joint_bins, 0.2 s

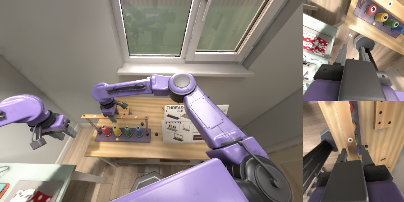R joints 101 0 73 72 -46 -93 26, 501 80 262, 0 0 -100, 94 -33 0, 44. L joints 161 49 18 122 -37 -78 56, 420 283 330, 0 0 -100, -9 -100 0, 40. Torso joints 830. Base. Camera 124 -24 783, 62 -21 -76, -31 -95 0

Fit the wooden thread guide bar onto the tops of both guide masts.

128 128 128 128 128 128 128 118 128 128 128 128 128 128 128 108 128 128 128 128
